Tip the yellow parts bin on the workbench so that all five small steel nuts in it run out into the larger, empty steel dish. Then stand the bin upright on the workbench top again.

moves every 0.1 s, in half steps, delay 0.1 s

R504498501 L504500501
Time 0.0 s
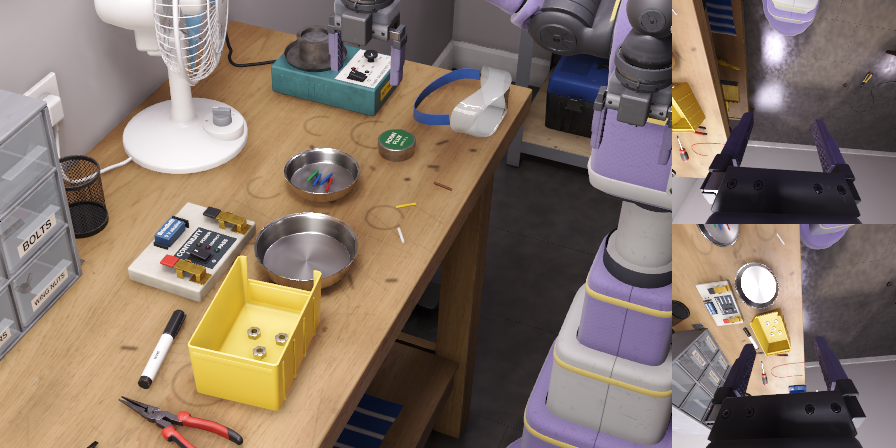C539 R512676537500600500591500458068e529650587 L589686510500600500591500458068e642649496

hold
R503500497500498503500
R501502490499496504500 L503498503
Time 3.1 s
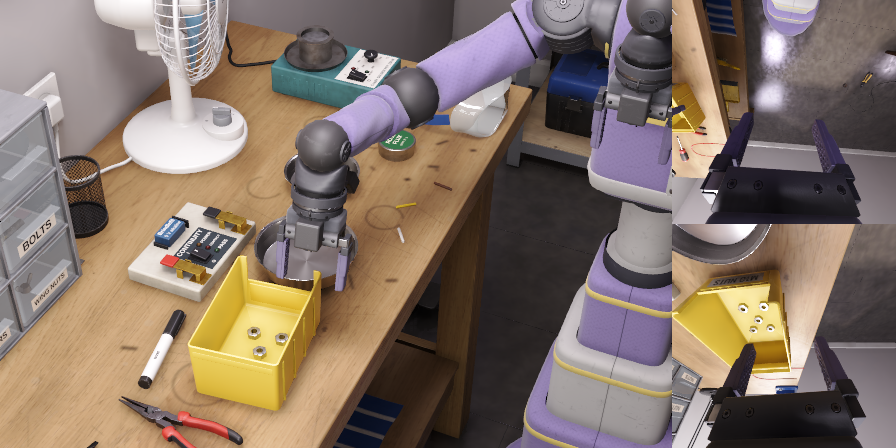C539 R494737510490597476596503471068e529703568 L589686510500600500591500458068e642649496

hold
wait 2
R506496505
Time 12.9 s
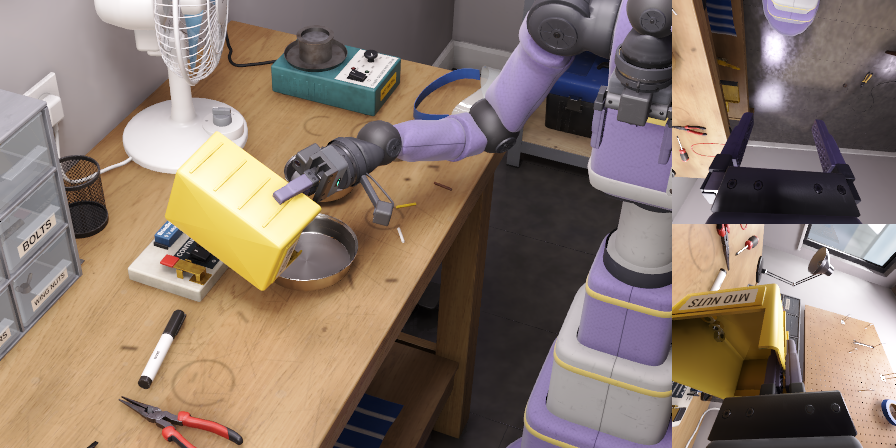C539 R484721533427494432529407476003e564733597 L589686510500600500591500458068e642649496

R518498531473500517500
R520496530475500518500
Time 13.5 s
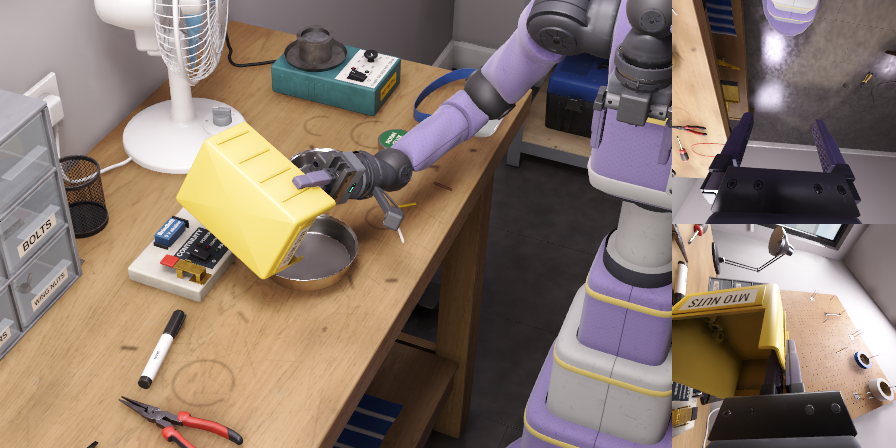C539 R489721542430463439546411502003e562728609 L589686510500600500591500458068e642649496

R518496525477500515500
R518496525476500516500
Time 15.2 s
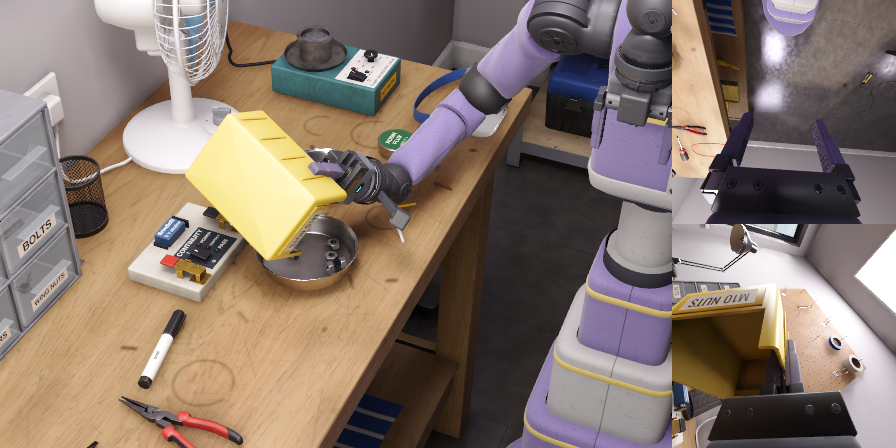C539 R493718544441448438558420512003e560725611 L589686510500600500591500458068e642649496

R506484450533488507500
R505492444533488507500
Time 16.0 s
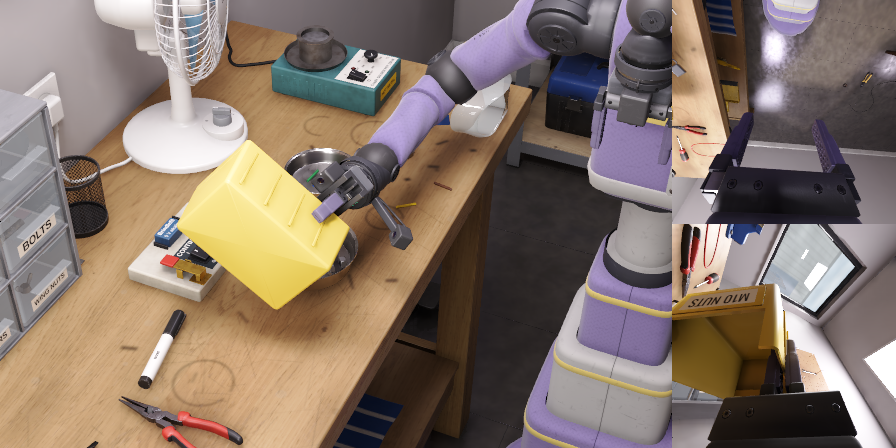C539 R496719515458486410565426481003e545719606 L589686510500600500591500458068e642649496

R512496448535488506500
R511492459536488507500
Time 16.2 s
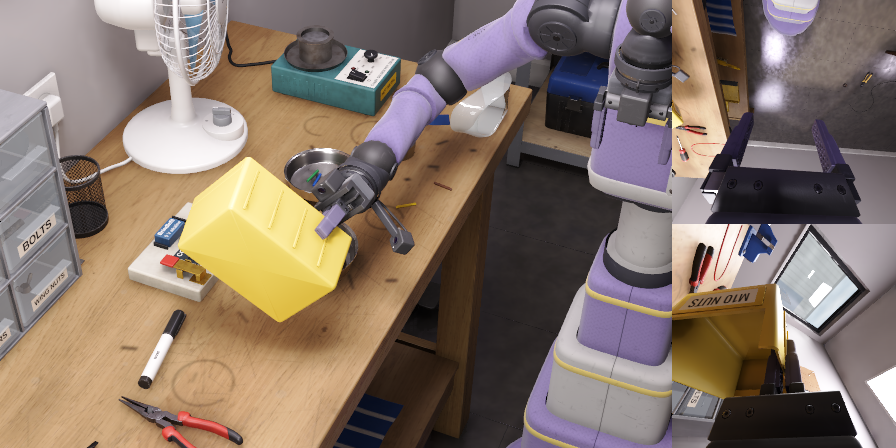C539 R497719509463498407567430475003e541717603 L589686510500600500591500458068e642649496

R511492468536486507500
R510492472533486507500
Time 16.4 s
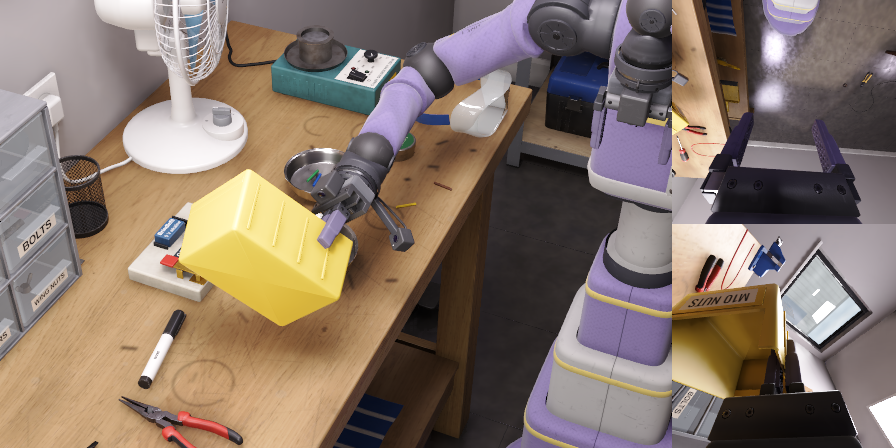C539 R498718505468510406570435469003e535710602 L589686510500600500591500458068e642649496

R509496476533488507500
R508498481533488507500
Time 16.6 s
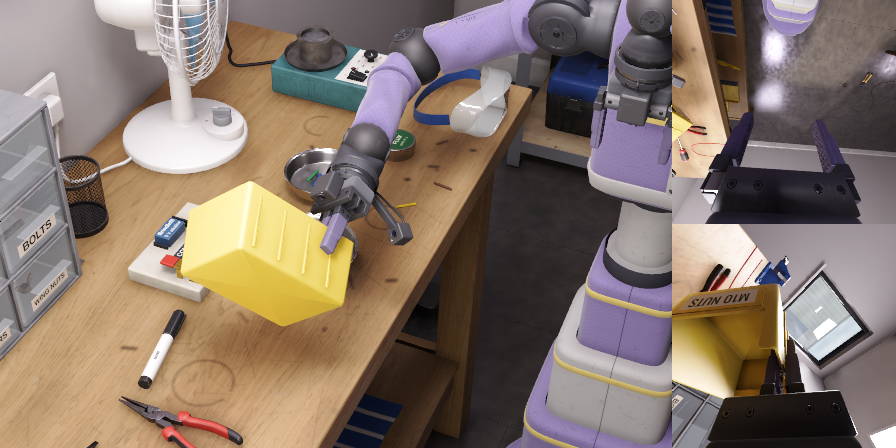C539 R498718502472522407572441464003e530703600 L589686510500600500591500458068e642649496

R506500487535488506500
R504502493536490507500
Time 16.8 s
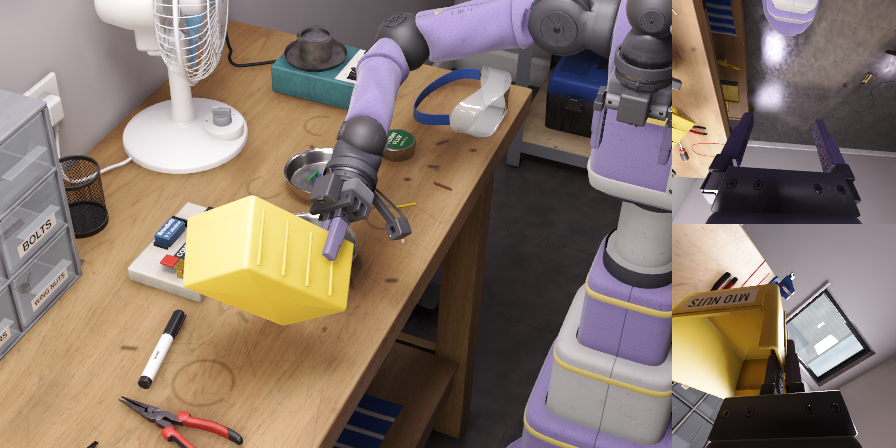C539 R499719500476534409575447460003e526695597 L589686510500600500591500458068e642649496

R503504497535490508500
R505506497533488507500
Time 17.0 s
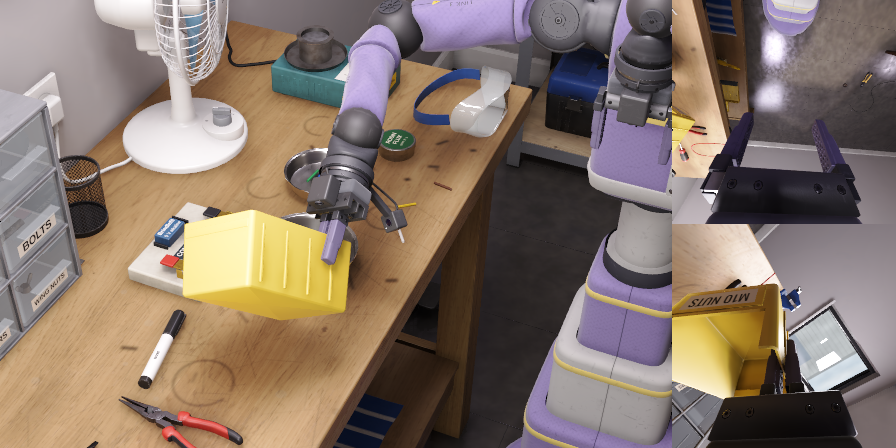C539 R498720499478546414578455456003e525691594 L589686510500600500591500458068e642649496

R507510498533486507500
R506510502535486506500
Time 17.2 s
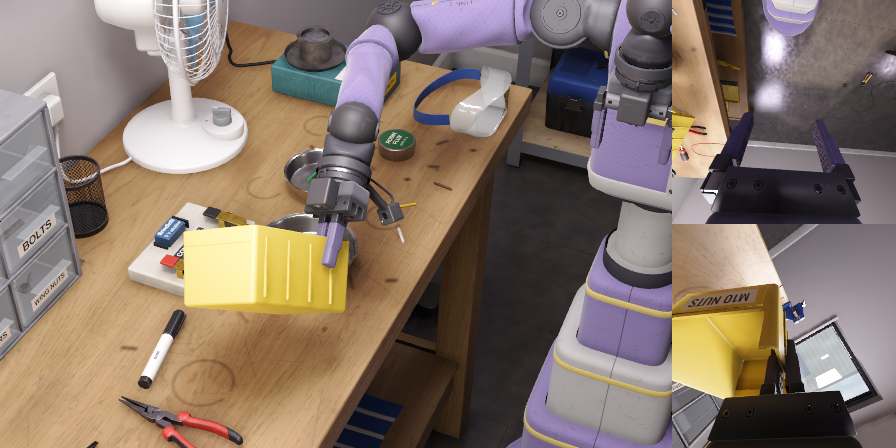C539 R499721499482557420581463455003e524692591 L589686510500600500591500458068e642649496

R502512510535488506500
R497514519533488507500
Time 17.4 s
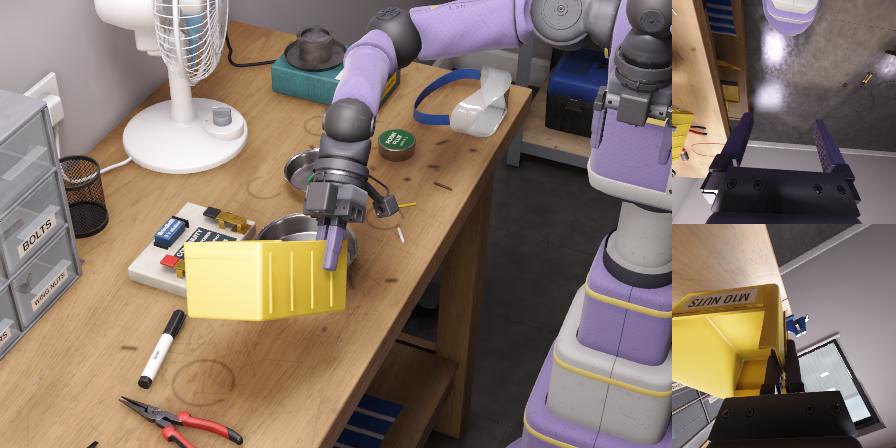C539 R499723500485567428584470454003e524693588 L589686510500600500591500458068e642649496

R490518531533488507500
R485520540535488506500
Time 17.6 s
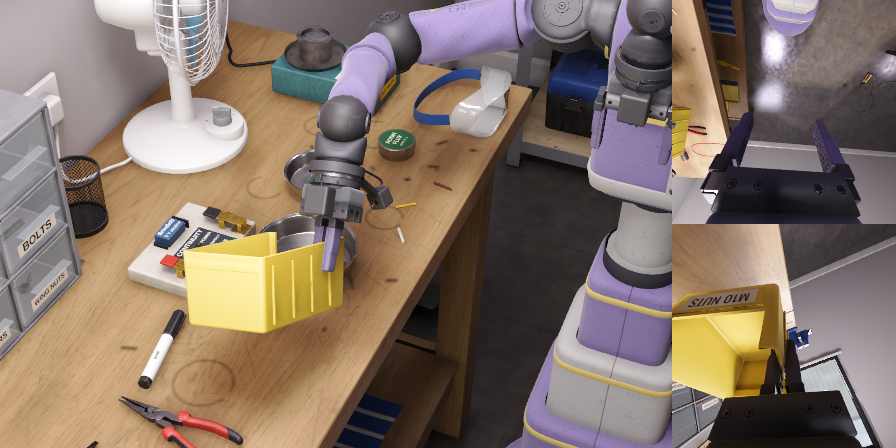C539 R497725503486576436586478455003e524693586 L589686510500600500591500458068e642649496

R485520537535488506500
R488524529533488507500
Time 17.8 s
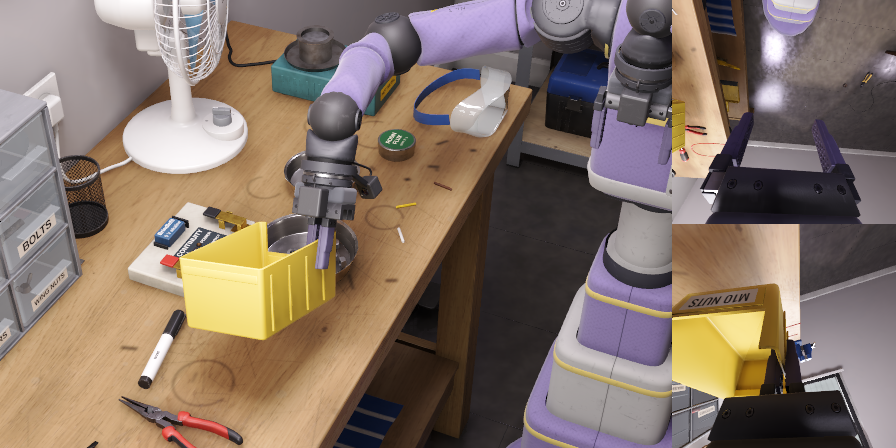C539 R495728507488584446589485457003e523693584 L589686510500600500591500458068e642649496

R493532518533488507500
R498542506535488506500
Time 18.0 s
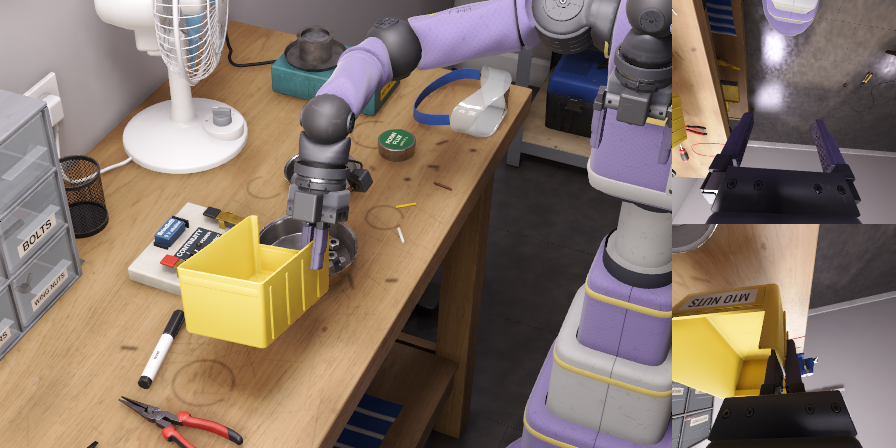C539 R494732509489590457591492460003e524694580 L589686510500600500591500458068e642649496

R503560497533488507500
R505572494528490508500
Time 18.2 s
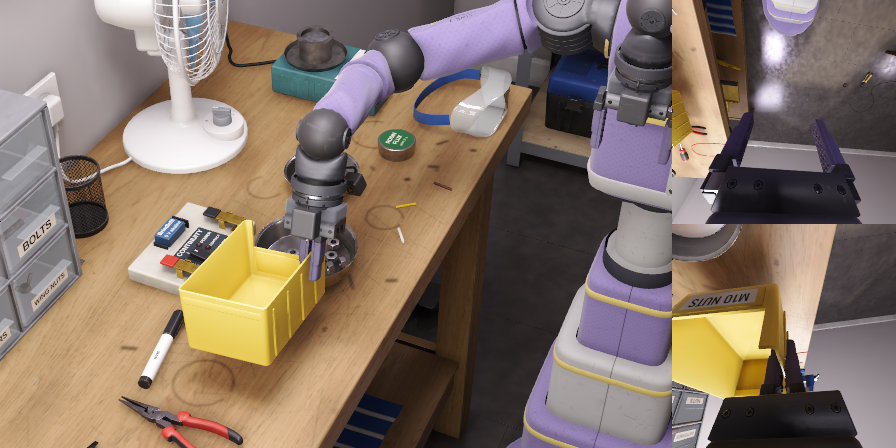C539 R494738508489594469593499463003e525696574 L589686510500600500591500458068e642649496

R505564497516494506500
R504546501506498502500
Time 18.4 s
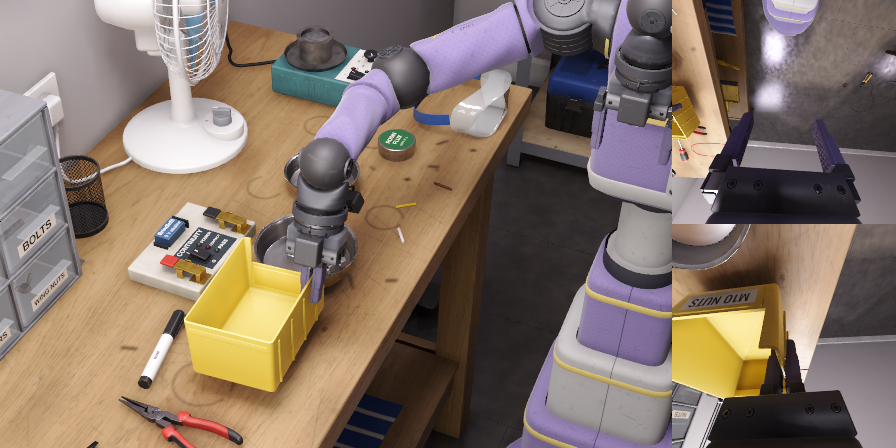C539 R494746508489596476594503466003e526698570 L589686510500600500591500458068e642649496

R503530503
R503518503
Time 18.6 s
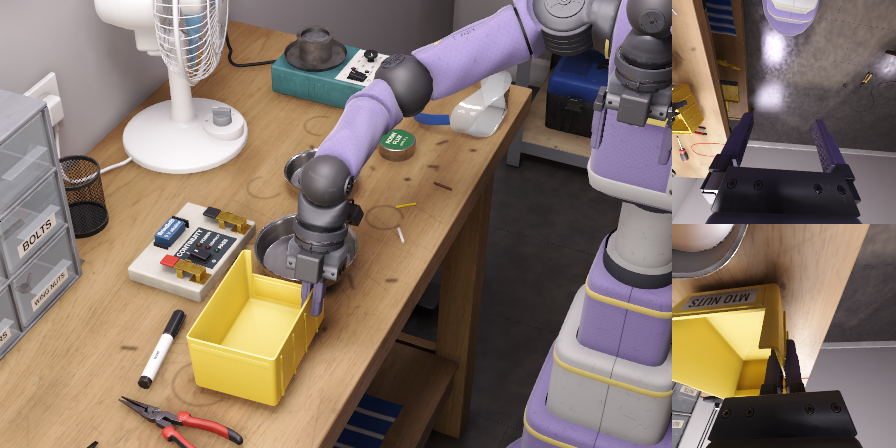C539 R494750508489596476594503466003e527700569 L589686510500600500591500458068e642649496

hold
hold
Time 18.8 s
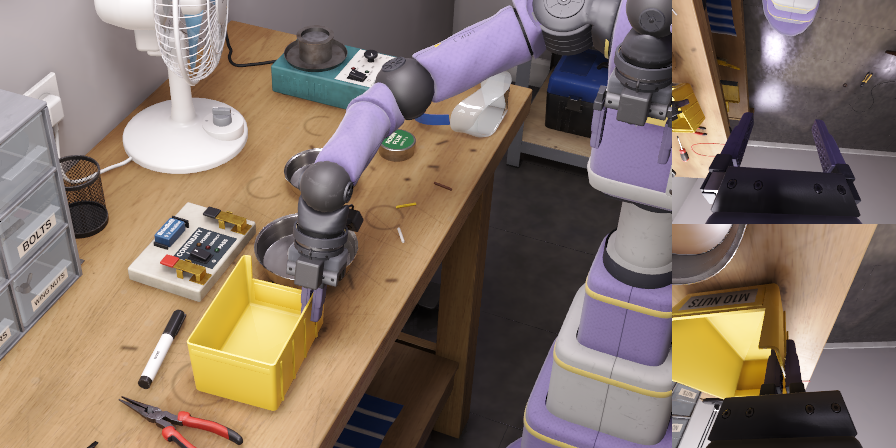C539 R494751508488596477594503466003e527700569 L589686510500600500591500458068e642649496

hold
R504498501500500500513
hold
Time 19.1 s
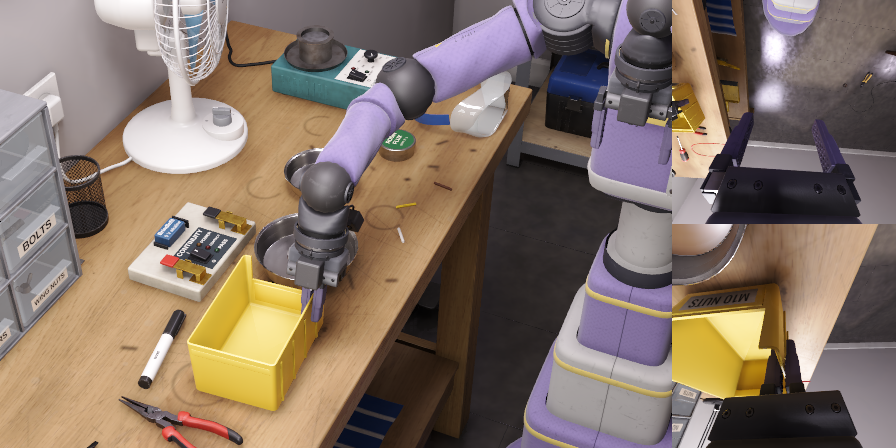C539 R494751508488597477594503466003e527700568 L589686510500600500591500458068e642649496

hold
hold
